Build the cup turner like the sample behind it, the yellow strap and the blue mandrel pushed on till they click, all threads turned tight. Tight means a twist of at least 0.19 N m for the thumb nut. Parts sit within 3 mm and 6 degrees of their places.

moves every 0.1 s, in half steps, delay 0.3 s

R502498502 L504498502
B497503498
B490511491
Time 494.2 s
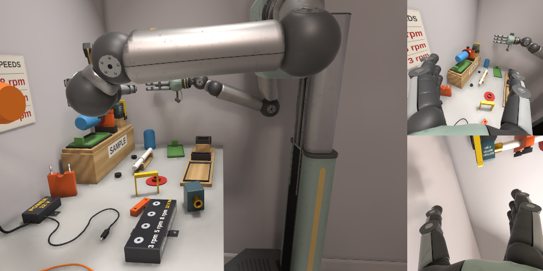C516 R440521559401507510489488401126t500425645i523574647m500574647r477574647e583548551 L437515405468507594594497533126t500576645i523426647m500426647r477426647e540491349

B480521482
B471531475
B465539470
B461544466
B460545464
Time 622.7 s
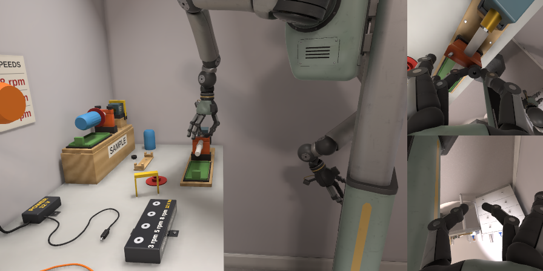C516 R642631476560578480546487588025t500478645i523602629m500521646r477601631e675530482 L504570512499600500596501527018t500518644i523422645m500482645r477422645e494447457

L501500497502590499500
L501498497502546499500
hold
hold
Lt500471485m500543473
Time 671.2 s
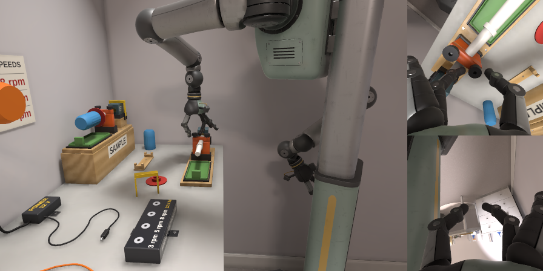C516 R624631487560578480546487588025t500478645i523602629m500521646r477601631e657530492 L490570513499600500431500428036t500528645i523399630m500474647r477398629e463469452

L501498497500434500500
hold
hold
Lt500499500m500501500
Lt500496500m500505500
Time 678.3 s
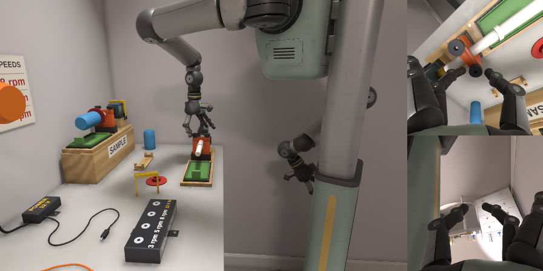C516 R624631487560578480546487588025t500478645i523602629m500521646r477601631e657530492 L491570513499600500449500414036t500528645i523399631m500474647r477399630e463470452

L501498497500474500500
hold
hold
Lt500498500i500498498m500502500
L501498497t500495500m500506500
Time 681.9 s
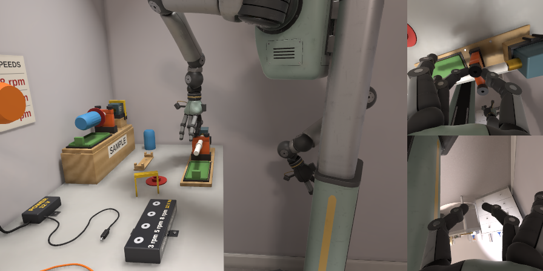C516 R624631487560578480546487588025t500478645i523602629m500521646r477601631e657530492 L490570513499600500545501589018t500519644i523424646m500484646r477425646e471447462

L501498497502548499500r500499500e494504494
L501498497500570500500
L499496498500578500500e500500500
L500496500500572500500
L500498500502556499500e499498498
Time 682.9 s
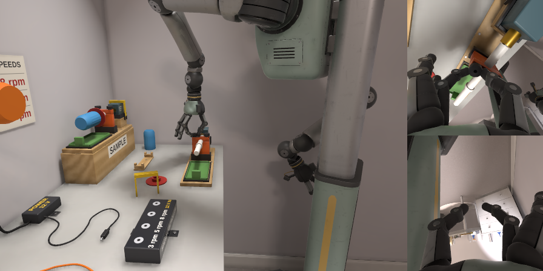C516 R624631487560578480546487588025t500478645i523602629m500521646r477601631e657530492 L490570513499600500593501537017t500518643i523422645m500484646r477423645e471446462

Lt500490496m500517493
Lt500501500m500501500
L502498499m500499500
hold
L502496499t500500499
L501484497t500502500m500499500
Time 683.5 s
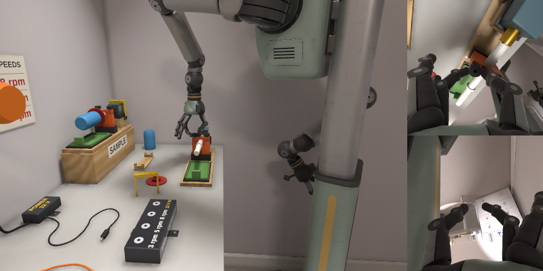C516 R624631487560578480546487588025t500478645i523602629m500521646r477601631e657530492 L490570513499600500593501536022t500521644i523422645m500481647r477423645e471446462

L501468497t500507500i500492496m500493499r500492496
L501450497t500510501i500484491m500490500r500485492
L501438497t500507501i500483490m500493500r500484491
L501444497t500503501i500485490r500486491
L501460497i500489492r500489492
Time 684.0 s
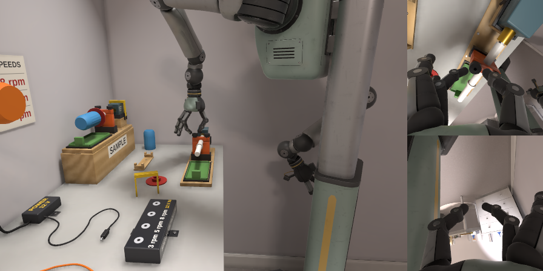C516 R624631487560578480546487588025t500478645i523602629m500521646r477601631e657530492 L490564513499600500593501536033t500526644i523416642m500476646r477416642e471442461

L501480497i500493494r500492493
Lr500495495
Li500499499r500497497
Li500496496r500498498
L501498497500498500500t500502500i500496496m500498500
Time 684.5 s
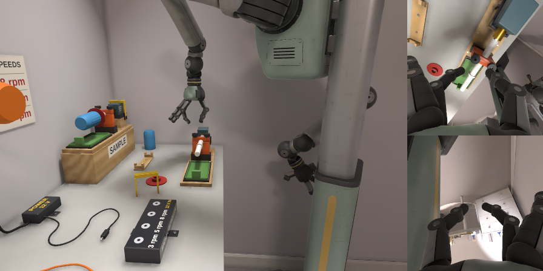C516 R624631487560578480546487588025t500478645i523602629m500521646r477601631e657530492 L490555513499600500593501536039t500529645i523400632m500473646r477401632e471436458

L498498492503488501500t500505500i500496496m500495500
L492500486504476502500m500495500
L489500477505462501500t500504500r500498498
L486500471506450503500
L485500470506446503500
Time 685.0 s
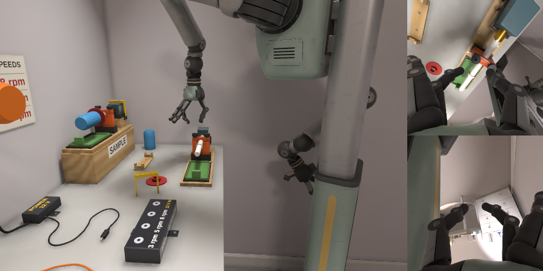C516 R624631487560578480546487588025t500478645i523602629m500521646r477601631e657530492 L490555512498600501590501544046t500532645i523401632m500469646r477403634e470436456

L486502471506446503500e480506470
L484500472506446503500e483502471
L484500472506446503500
L486500471507446500500
L485500470507446500500
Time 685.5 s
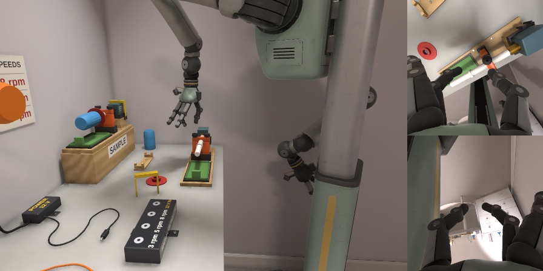C516 R624631487560578480546487588025t500478645i523602629m500521646r477601631e657530492 L485556505494600506559499581049t500534645i523401632m500468646r477404635e464438448

L484500470508446502500
L486502471510446501500
L486502471511446498500
L484500472511446498500
L484500472511446498500
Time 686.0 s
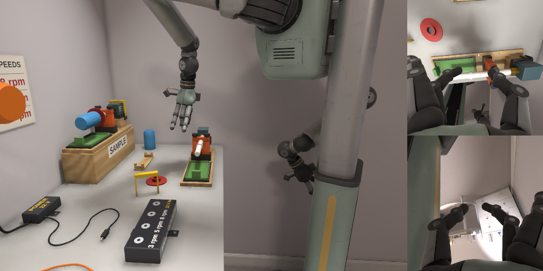C516 R624631487560578480546487588025t500478645i523602629m500521646r477601631e657530492 L481556497490599510512491599049t500534645i523401632m500468646r477404635e458441438

L486502471511446498500e489506469
L486500471511446498500
L485500474511448498500
L486502471512448497500
L486500471512448497500
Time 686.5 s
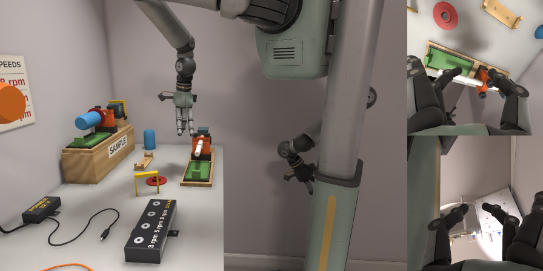C516 R624631487560577480546487588025t500478645i523602629m500521646r477601631e656530492 L476556490486598514462481591049t500534645i523401632m500468646r477404635e455443428

L486500471513448495500
L484500472515446494500
L485500474516448495500e495508459
L487500473514448496500
L487500473513448495500
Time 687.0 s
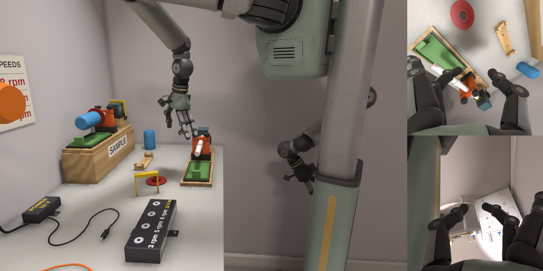C516 R624631487560578480546487588025t500478645i523602629m500521646r477601631e656530492 L471557482481596519420474554049t500534645i523401632m500468646r477404635e452448417

L486502471515448494500
L484502472516448495500
L486502471517448493500
L486500471517448493500e501510455
L484500472518450492500e504506451
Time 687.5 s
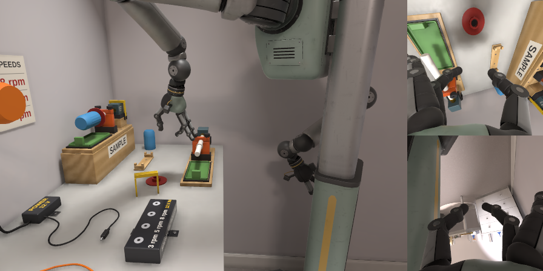C516 R624631487560578480546487588025t500478645i523602629m500521646r477601631e657530492 L466558476477595522404474511049t500534645i523401632m500468646r477404635e451451406

L488500475518450492500e505514449
L487500473520450491500e505520446
L485500474520450491500e508518447
L486504471518450492500e512516449
L487512473518450492500e511528452
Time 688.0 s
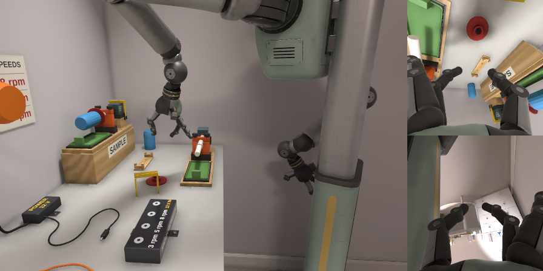C516 R624631486560578480546487588025t500478645i523602629m500521646r477601631e656529492 L461558468473592526411486457049t500534645i523401632m500468646r477404635e452454392

L487528478518454492500e513544451
L492560486511470496500e507558473
L498586492506486499500e504558495
L501598497
L503592501
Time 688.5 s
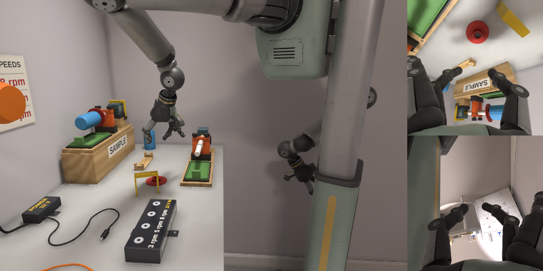C516 R624631486560578480546487588025t500478645i523602629m500521646r477601631e656529492 L458566462468591528432499427049t500534645i523401632m500468646r477404635e454464380

L504570502500500500500e507556500
L504546500e507540496
L503524498
hold
hold
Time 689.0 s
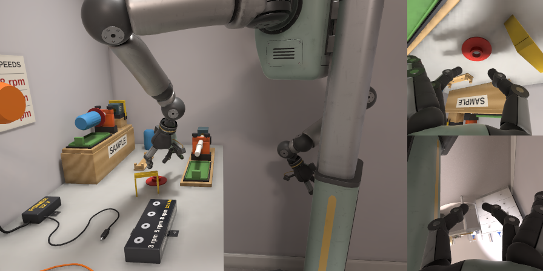C516 R624631487560578480546487588025t500478645i523602629m500521646r477601631e657530492 L458587462468591528434500425049t500534645i523401632m500467646r477404635e456478382

hold
hold
hold
L504496502
hold
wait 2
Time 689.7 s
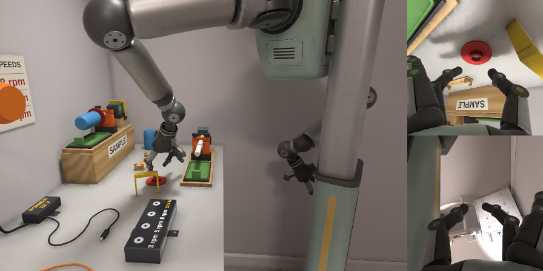C516 R624631486560578480546487588025t500478645i523602629m500521646r477601631e657530492 L458588462468590528434500425049t500534645i523401632m500467646r477404635e456479382

L500512500
L496528500
L495538503
L494544506
L494540506
L496532505
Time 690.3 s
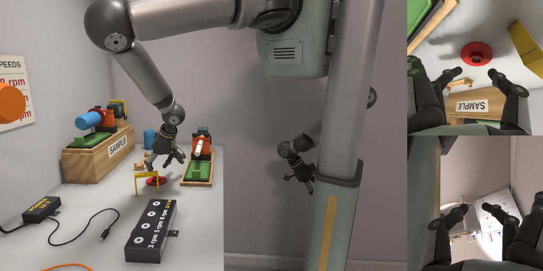C516 R624631486560578480546487588025t500478645i523602629m500521646r477601631e657530492 L457593462468590528434500425049t500534645i523401632m500467646r477404635e456481384

L497516502
hold
L502504499
L502504499500500500500
hold
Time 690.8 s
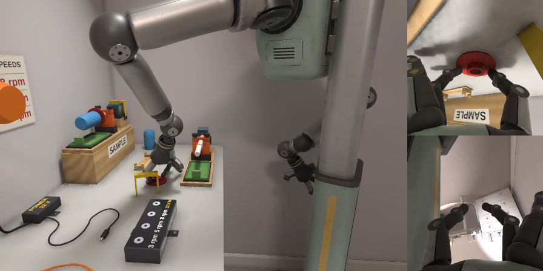C516 R624631486560578480546487588025t500478645i523602629m500521646r477601631e657530492 L455600464468590528433499425049t500534645i523401632m500467646r477404635e456485386

hold
Lt500499500i500497497m500501500r500493494
Lt500495500m500505500
hold
hold
Lt500495500m500504500
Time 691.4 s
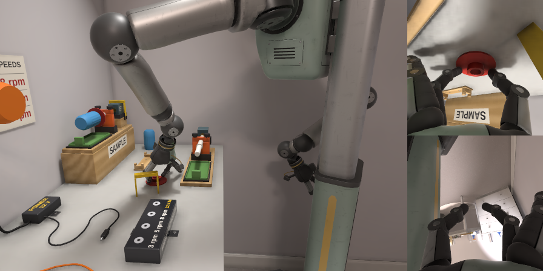C516 R624631486560578480546487588025t500478645i523602629m500521646r477601631e657530492 L455600464467590528434499425049t500534645i523401632m500468646r477403634e456485386

Lt500495500m500504500
Lm500504500
Lt500496500m500504500
Lt500496500m500504500
L504500500t500496500m500504500
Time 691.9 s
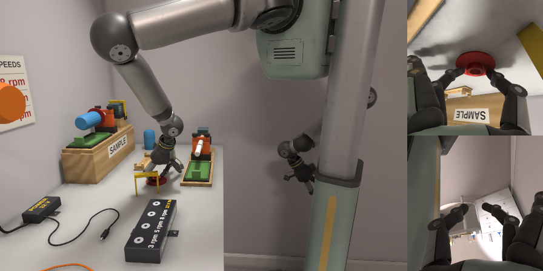C516 R624631486560578480546487588025t500478645i523602629m500521646r477601631e657530492 L455600464467590528434499425038t500529645i523401633m500473646r477399631e456485386

L504488500t500495500m500499500e496486500
L502468499t500495500e496478493
L500436500t500497499m500506498e498466480
L502412499t500491497i500499499m500520494r500501501e498456473
L502396499t500484494i500502502m500531488r500504503e500450477
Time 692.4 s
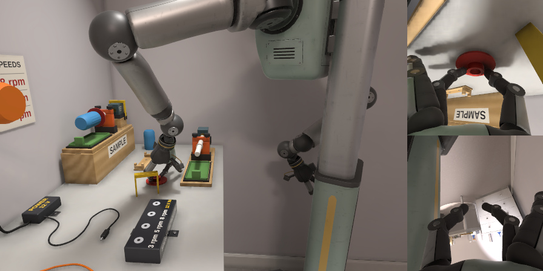C516 R624631487560577480546487588025t500478645i523602629m500521646r477601631e657530492 L455597464468590528433499425032t500525645i523401633m500475646r477399631e455483386

L502394499t500481493i500505504m500531487r500507505e500450479
L502394499t500479492i500505504m500530487r500507505e498446485
L504398500501496497500i500505504r500507505e497446488
L509416499504486486500i500504503r500507504
L517442497508476474500i500503502r500507504
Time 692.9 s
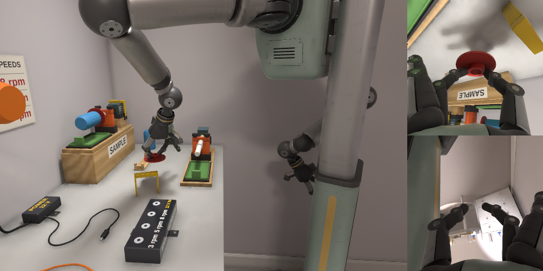C516 R624631486560577480546487588025t500478645i523602629m500521646r477601631e657530492 L455571463468590529433500425027t500525645i523406636m500480645r477406636e455470379

L522472494511470468500r500507504
L525490495515466466500i500502501r500507504
L525500495515464463500i500502501r500507504
L525500495515464463500i500503502r500506503
L525500495515466463500i500504502
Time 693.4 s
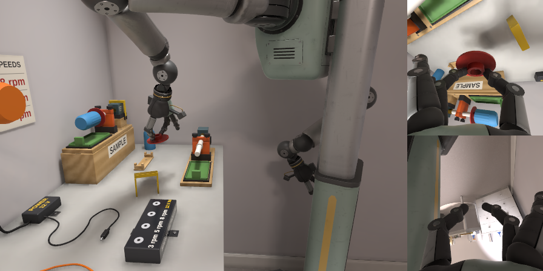C516 R624631486560578480546487588025t500478645i523602629m500521646r477601631e657530492 L460558463482593531454520414027t500524644i523411640m500480646r477416642e458464372

L526502494515466463500
L526502494515466463500
L528502493515466463500i500503501r500501500
L526502494515464463500i500504502
L526502494515464463500
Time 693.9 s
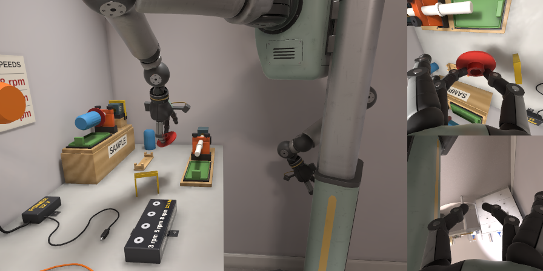C516 R624631486560578480546487588025t500478645i523602629m500521646r477601631e657530492 L467559461503590543496543410027t500524644i523416642m500480646r477421645e464467361

L529504494515466463500i500504502
L529504494515466463500
L529504494515464463500
L531504493515466463500
L533504492517466462500
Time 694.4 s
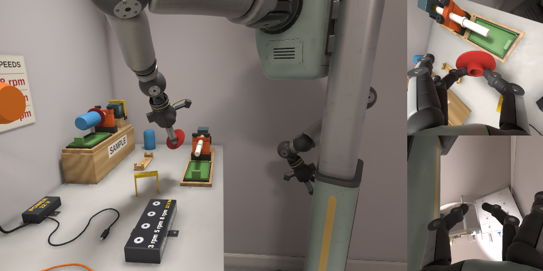C516 R624631486560578480546487588025t500478645i523602629m500521646r477601631e657530492 L474560460516580558541549423027t500524644i523421645m500480646r477422645e472469351

L529502494515464463500
L530504496515464463500
L532504495515466463500
L534504494515466463500
L532504495515464463500
